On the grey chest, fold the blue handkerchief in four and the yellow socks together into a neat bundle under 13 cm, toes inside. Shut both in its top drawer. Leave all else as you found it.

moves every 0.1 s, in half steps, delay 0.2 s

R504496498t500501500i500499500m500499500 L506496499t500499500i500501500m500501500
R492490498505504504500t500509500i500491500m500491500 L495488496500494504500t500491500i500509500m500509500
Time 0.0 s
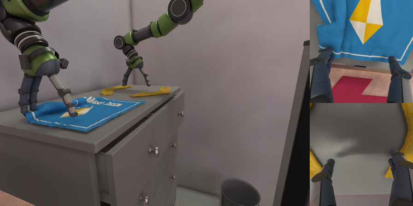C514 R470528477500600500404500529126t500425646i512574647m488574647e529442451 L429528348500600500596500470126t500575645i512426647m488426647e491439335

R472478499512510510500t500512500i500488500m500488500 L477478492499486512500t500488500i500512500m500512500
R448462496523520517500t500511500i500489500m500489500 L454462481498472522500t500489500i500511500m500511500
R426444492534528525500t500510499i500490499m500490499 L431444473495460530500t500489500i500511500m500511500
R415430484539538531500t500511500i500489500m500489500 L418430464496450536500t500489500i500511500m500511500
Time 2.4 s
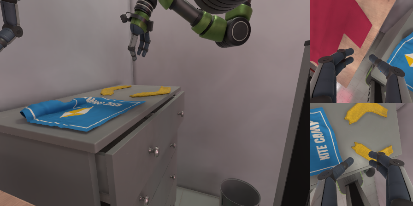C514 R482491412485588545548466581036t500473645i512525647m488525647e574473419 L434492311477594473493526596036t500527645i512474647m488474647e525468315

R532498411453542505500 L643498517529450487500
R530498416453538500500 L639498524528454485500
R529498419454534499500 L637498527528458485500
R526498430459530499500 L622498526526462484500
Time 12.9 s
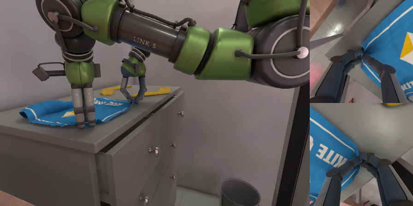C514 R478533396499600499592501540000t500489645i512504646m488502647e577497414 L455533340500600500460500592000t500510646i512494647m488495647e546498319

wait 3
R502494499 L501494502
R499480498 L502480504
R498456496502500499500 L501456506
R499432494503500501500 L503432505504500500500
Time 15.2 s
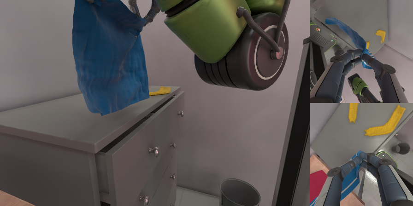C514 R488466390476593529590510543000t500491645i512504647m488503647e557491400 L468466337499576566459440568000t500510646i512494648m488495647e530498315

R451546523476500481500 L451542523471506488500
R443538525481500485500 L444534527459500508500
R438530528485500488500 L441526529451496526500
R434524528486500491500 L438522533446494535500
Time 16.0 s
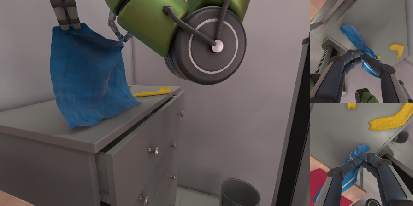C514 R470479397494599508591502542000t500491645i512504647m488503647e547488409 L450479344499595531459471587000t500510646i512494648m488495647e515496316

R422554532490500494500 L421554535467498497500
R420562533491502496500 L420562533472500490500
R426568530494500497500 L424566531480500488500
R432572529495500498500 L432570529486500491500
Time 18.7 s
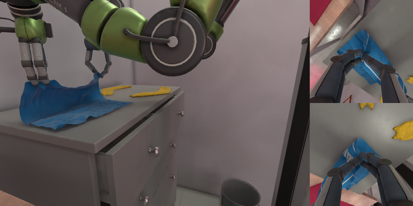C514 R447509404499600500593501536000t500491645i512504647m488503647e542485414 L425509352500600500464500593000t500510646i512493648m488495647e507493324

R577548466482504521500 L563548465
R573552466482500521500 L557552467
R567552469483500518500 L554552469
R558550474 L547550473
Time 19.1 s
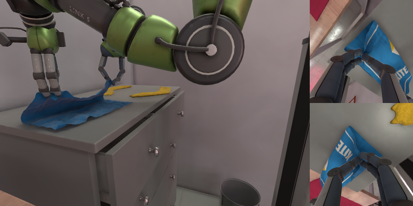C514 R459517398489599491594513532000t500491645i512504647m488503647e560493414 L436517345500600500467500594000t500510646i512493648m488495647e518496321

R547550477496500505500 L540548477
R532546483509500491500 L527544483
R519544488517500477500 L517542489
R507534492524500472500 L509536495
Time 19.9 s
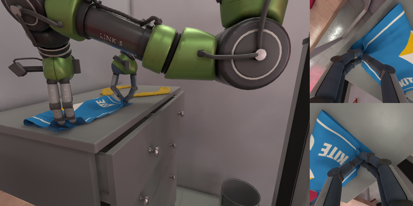C514 R470531392498600498594503533000t500491645i512504647m488503647e572496413 L444531340500600500467500594000t500510646i512493648m488495647e533498319

hold
L503498501
hold
hold
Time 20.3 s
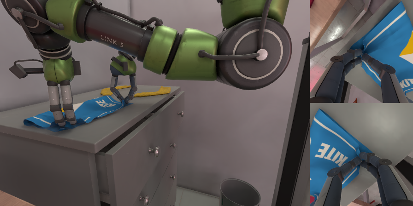C514 R470532392500600500594500533000t500491645i512504647m488503647e569496412 L444532340500600500467500594000t500510646i512493648m488495647e534498319

Rt500507497i500495497m500495497 Lt500490496i500508496m500506497
Rt500499499i500504499m500504499 Lt500499498i500499498m500497499
Rt500489500i500514500m500515500 Lt500509499i500488499m500487499
Rt500485500i500518500m500519500 Lt500514500i500484500m500483500
Rt500486501i500516501m500517501 Lt500514500i500485500m500484500
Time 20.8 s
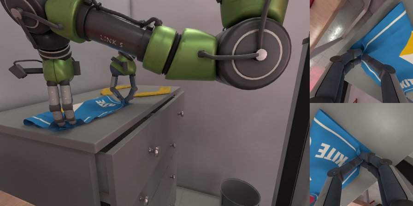C514 R470532392500600500594500533000t500491645i512505646m488505646e569496412 L444532340500600500467500594000t500510645i512493647m488493647e534498319

Rm500510500 Lt500508500m500491500
Rt500497500 Lt500503500m500496500
hold
R504494503497500504500 L504494498
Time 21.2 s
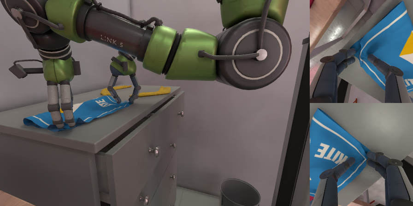C514 R470532392500600500594500533030t500476645i512523647m488523647e569496412 L444532340500600500467500594030t500524645i512477646m488477646e534498319

R508486502491500509500 L505484497
R513474507484500517500 L506472494
R519460510479500525500 L506458494501502502500
R524454524476502528500i500499500m500499500 L505452502499508503500t500508500i500492500m500492500
R531456542481506524500t500504499i500496499m500497499 L507452521499520507500t500516500i500484500m500484500
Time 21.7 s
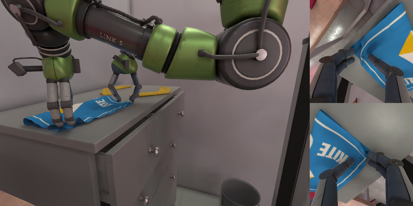C514 R470530393496600496594506533030t500476645i512523647m488523647e572497413 L445530339500600500467500594030t500524645i512477646m488477647e533498319

R537466566488510515500t500500501i500499500m500499500 L506460546498534510500
R541478587496514505500t500503499i500497499m500497499 L503468571500548513500
R543486602501516497500t500501500i500499500m500499500 L502476589499556516500
R544490608502518492500 L501480597499560516500
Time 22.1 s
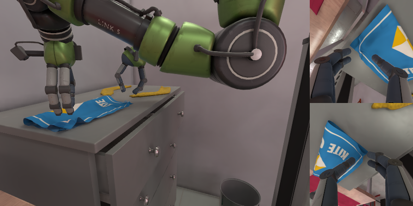C514 R474523398482597485593522529027t500478645i512521646m488521646e583498416 L445522342497600500476499597054t500536645i512465647m488465647e531498320

R546490612504518491500t500504499i500497499m500497499 L500482599499562516500
R547490611506518490500t500501501i500500501m500499501 L502482598501562515500
R547490611506518490500t500501500i500499500m500499500 L503482591501558515500
R547490611506518490500t500499501i500501501m500501501 L503484573502546512500
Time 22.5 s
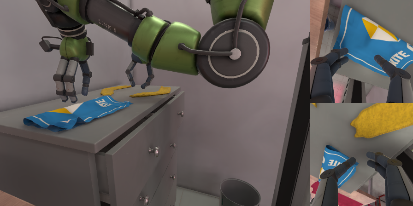C514 R481521416483598487596520520024t500479645i512520646m488520646e589498416 L445519357488599502510500600062t500540645i512461646m488462647e527498321

R547492611505518488500 L503488553501534511500
R547492611506518490500
R545490610506518490500
R545490610506518490500
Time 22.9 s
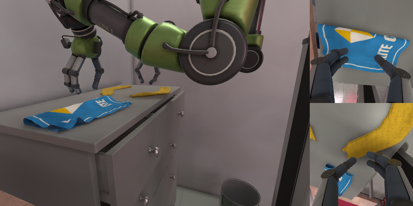C514 R489519435487599491599514510023t500479645i512520647m488520646e590498416 L444516371481598506538501593062t500540645i512461646m488462647e523497325

R545490610506518490500
R547492611506518490500 L502500499
R547492611506518490500
R546490609506518490500
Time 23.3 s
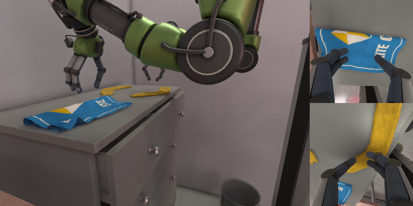C514 R496518454492600495600508500024t500479645i512520647m488520647e587498418 L445516372480598507541502591062t500540645i512461646m488462647e522497325

R541490598506516490500
R534492582504514491500
R525494557503510494500 L502498499
R515496533
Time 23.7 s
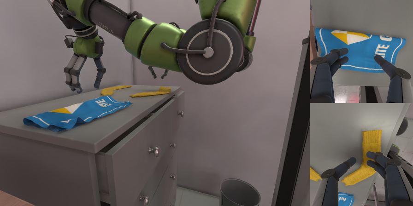C514 R504517472497600498599503490024t500479645i512520647m488520647e583498422 L445516372480598507541502591062t500540645i512461646m488462647e522497325

hold
hold
hold
hold
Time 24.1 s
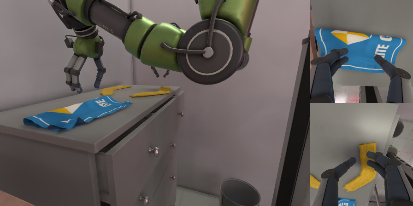C514 R507516480500600500599500485024t500479645i512520647m488520647e581497425 L445516373480598507541502591062t500540645i512461646m488462647e522497325

hold
hold
R501500497 L501500497
hold
hold
R501498497
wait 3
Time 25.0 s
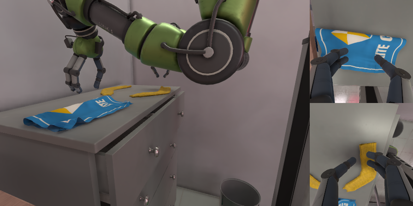C514 R506516480500600500599500485024t500479645i512520647m488520647e581497425 L444516372480598507541502591062t500540645i512461646m488462647e522497325

L503518496498500492500
L505538493494502485500
L506560490491502475500
L508572489490502472500
L507568492491500475500
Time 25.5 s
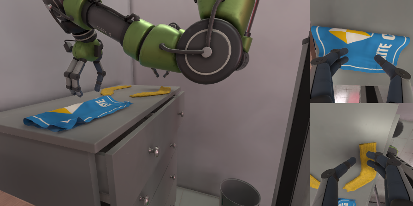C514 R506516480500600500599500485024t500479645i512520647m488520647e581497425 L445520372485599506542501591062t500540645i512461646m488462647e522497325

L508558494493500483500
L504540495495500491500
L504528498
L502516499
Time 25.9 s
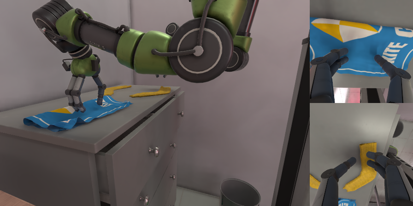C514 R506516480500600500599500485024t500479645i512520647m488520647e581497425 L446531370499600501542500591062t500540645i512461646m488462647e519496326

hold
hold
hold
hold
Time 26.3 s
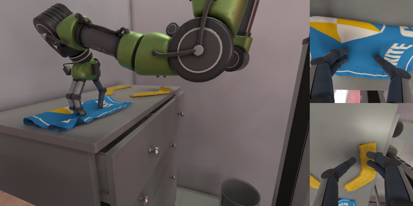C514 R507516480500600500599500485024t500479645i512520647m488520647e581497425 L446533370500600500542500591062t500540645i512461646m488461646e518496326

Lt500495500i500505500m500505500
hold
hold
Lt500495500i500505500m500505500
Lt500495500i500505500
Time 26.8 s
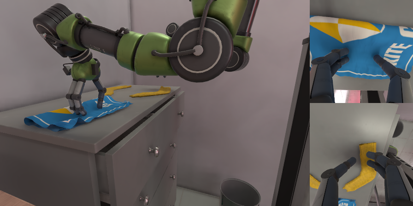C514 R507516480500600500599500485024t500479645i512520647m488520647e581497425 L446533370500600500542500591057t500537645i512464646m488464646e518496326

Lm500504500
Lt500495501i500505501m500504501
Lm500504501
Lt500496500i500504500m500504500
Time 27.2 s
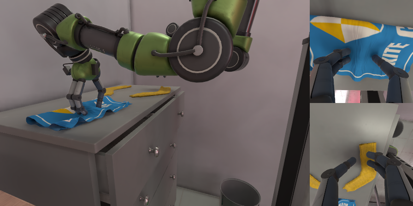C514 R506516480500600500599500485024t500479645i512520647m488520647e581497425 L446533370500600500542500591049t500534645i512467646m488467646e518496326

Lt500495500i500505500m500505500
Lt500495500i500505500m500505500
Lt500495500i500505500
Lt500495500i500505500m500504500
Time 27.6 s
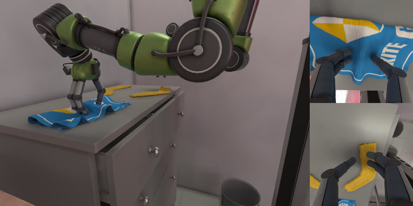C514 R507516480500600500599500485024t500479645i512520647m488520647e581497425 L446533370500600500542500591041t500530645i512471646m488472646e518496326

Lt500495500i500505500m500504500
Lt500495500i500505500m500504500
Lt500496500i500505500m500504500
Lt500496500i500504500m500504500
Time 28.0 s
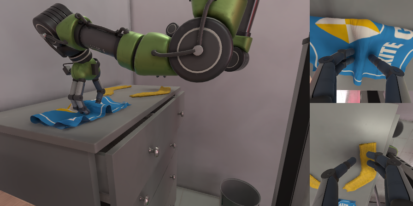C514 R507516480500600500599500485024t500479645i512520647m488520647e581497425 L446533370500600500542500591031t500525645i512477646m488476646e518496326

Lt500496500i500504500m500504500
Lt500496500i500504500
Lt500496501i500504501m500504501
Lt500497501i500504501
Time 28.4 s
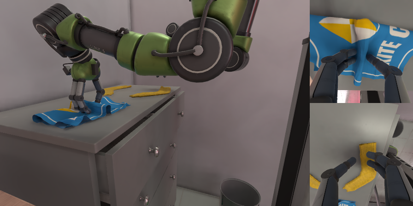C514 R507516480500600500599500485024t500479645i512520647m488520647e581497425 L446533370500600500542500591022t500520645i512481646m488481646e518496326

Lt500497501i500504501m500504501
Lt500496500i500505500m500505500
Lt500495500i500506500m500505500
Lt500495500i500505500m500505500
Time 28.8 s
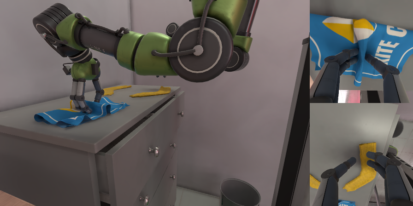C514 R507516480500600500599500485024t500479645i512520647m488520647e581497425 L446533370499600500542500591014t500516645i512485647m488485647e518496326

Lt500496500i500505500m500505500
Lt500496500i500505500m500504500
Lt500496500i500505500m500504500
Lt500501500i500505500m500505500
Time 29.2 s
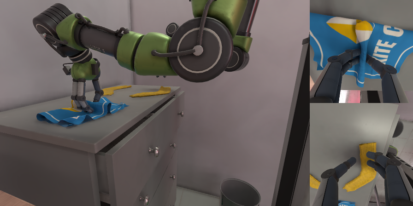C514 R507516480500600500599500485024t500479645i512520647m488520647e581497425 L446533370499600500542500591003t500511645i512491647m488490646e518496326

Li500501500
Lm500506500
Lm500505500
Lm500503500
Lt500497499i500503499m500502499
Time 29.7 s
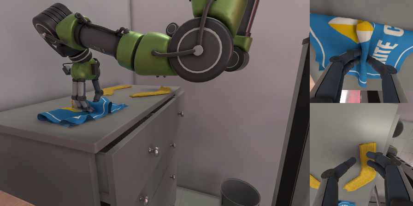C514 R506516480500600500599500485024t500479645i512520647m488520647e581497425 L446533370499600500542500591002t500512645i512493647m488494647e518496326

Lt500493498i500506498m500504498
Lt500491497i500508497m500506497
Li500507497
hold
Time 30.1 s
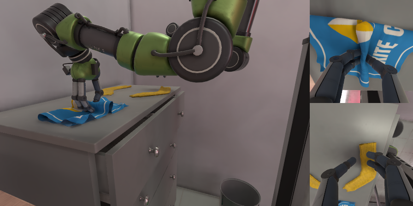C514 R506516480500600500599500485024t500479645i512520647m488520647e581497425 L446533370500600500542500591000t500512645i512494647m488496646e518496326

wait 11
L505494497501500502500
L505482497503500505500
L505460497505500509500t500493497
L505438497505500513500
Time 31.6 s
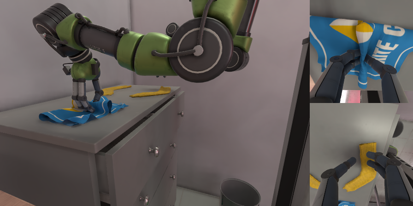C514 R506516480500600500599500485024t500479645i512520647m488520647e581497425 L446533370499600500542500591000t500510645i512494646m488496646e518496326

L509422495508498519500
L511414492509496522500
L514408488511496526500
L517406484514494527500
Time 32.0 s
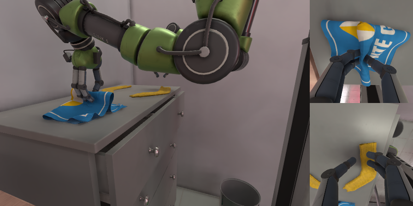C514 R506516480500600500599500485024t500479645i512520647m488520647e581498425 L447523370491600504541500591000t500510644i512495646m488496646e521497325

L528412476518494525500
L538420469521494523500
L547436464521494518500
L549454465518494513500
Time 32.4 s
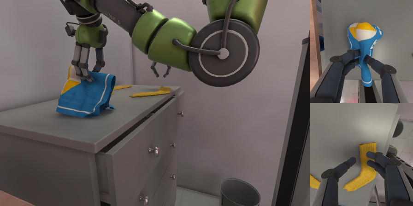C514 R506516480500600500599500485024t500479645i512520647m488520647e581497425 L449508367476596512538498592000t500510644i512495646m488496646e526498323

L542484478499494507500
L534514496479492502500
L525540516462492497500
L520556533454492495500
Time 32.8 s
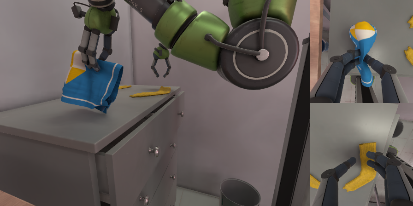C514 R507516480500600500599500485024t500479645i512520647m488520647e581497425 L457501362468593517535495593000t500510644i512495646m488496646e537498319

L518564547457494491500
L521568557462494488500
L524570562468496487500
L526570566470496486500
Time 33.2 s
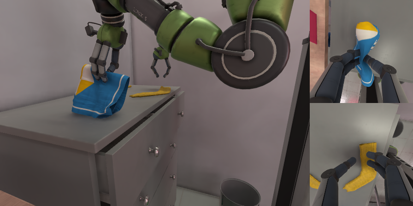C514 R506516480500600500599500485024t500479645i512520647m488520647e581497425 L460511368472596492532517593000t500510644i512495646m488496646e536498320

L527568567473496487500
L526564566474496489500
L524556562477498490500
L523546556479498491500
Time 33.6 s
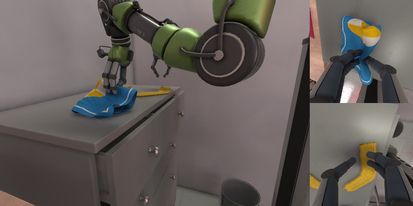C514 R506516480500600500599500485024t500479645i512520647m488520647e581497425 L464522378480594474531532590000t500510644i512495646m488496646e531498325

L519532544485498492500
L514520531489498497500
L509510518
hold
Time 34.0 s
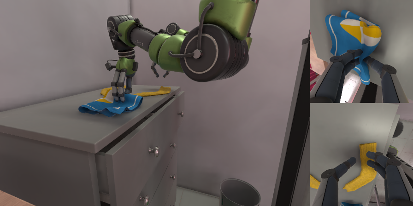C514 R506516480500600500599500485024t500479645i512520647m488520647e581497425 L467530387485591462532541586000t500510644i512495646m488496646e526497331

L503500501500500500500
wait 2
Lt500496498i500504498m500503498
Lt500503500i500495500m500494500
L501500497t500512501i500486500m500484500
Lt500514502i500483501m500482501
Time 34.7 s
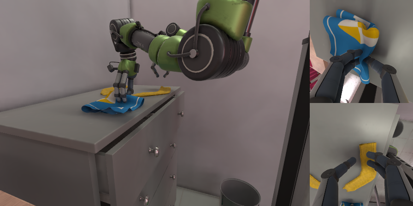C514 R506516480500600500599500485024t500479645i512520647m488520647e581497425 L468531389485591461532542585000t500510644i512495646m488496646e525496333

Lt500512501i500486501m500485501
hold
hold
hold
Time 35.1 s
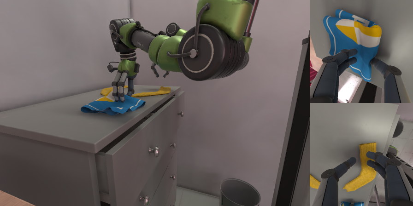C514 R506516480500600500599500485024t500479645i512520647m488520647e581497425 L468531389485591461532542585024t500522646i512480647m488480647e525497333

L502496504
L505490509
L508482519502500499500
L511470526504500498500
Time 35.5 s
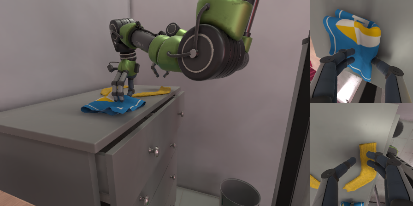C514 R506516480500600500599500485024t500479645i512520647m488520647e581497425 L468531389485591461532542585030t500524645i512477647m488477647e525496333

L512456527512500496500
L510440524523502492500
L509434518533512494500t500499500i500502500m500502500
L508436516539526502500t500496499i500504499m500504499
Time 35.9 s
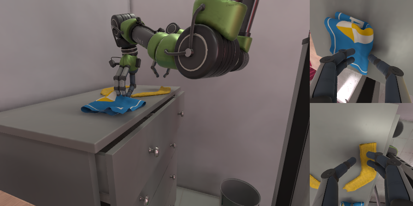C514 R506516480500600500599500485024t500479645i512520647m488520647e581497425 L470526394486592464532539586030t500524645i512477647m488477647e524496336

L510452515534548518500t500499500i500501500m500501500
L512474519528568535500t500496499i500503499m500503499
L512490523520584551500t500499501i500501500m500501500
L510500524513590559500t500498500i500502500m500502500
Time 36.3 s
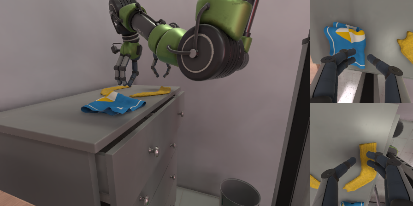C514 R506516480500600500599500485024t500479645i512520647m488520647e581497425 L471516398478597487547522585026t500522645i512479646m488479646e525497333

L510502524510594562500t500496499i500505499m500504499
L509504525509594563500t500501500i500499500m500500501
L508506523507596564500i500499500m500499500
L508506523505596565500t500502501
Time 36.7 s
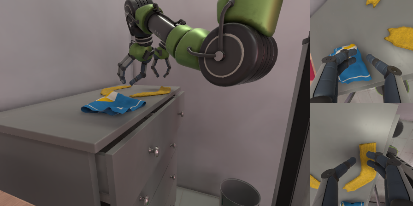C514 R507516480500600500599500485024t500479645i512520647m488520647e581497425 L472516402448584514575537555020t500519645i512482646m488482646e534498324

L508506523502598564500m500499500
L506504524501598565500
L504504525498596564500
L501504524496596565500
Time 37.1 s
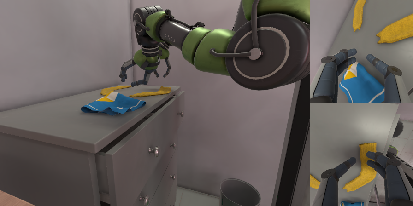C514 R506516480500600500599500485024t500479645i512520647m488520647e581497425 L472516408438561549575565513024t500521645i512481646m488480646e542498313

L501504524493596565500
L502500526492596566500
L502500526489596565500
L501500527487596566500
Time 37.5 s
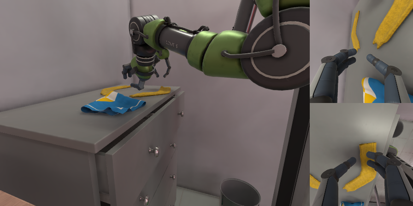C514 R506516480500600500599500485024t500479645i512520647m488520647e581497425 L472517413455542579542588477024t500521645i512481646m488480646e546498310

L499500528484596565500
L499498528484596565500
L500498530482594564500
L500498530480594565500
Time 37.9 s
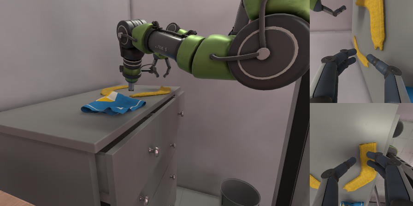C514 R506516480500600500599500485024t500479645i512520647m488520647e581497425 L473516418489538592489591461024t500521645i512481646m488480646e543498314

L501496531478594566500
L502494530476592565500
L502494530474592566500
L503494532471592565500
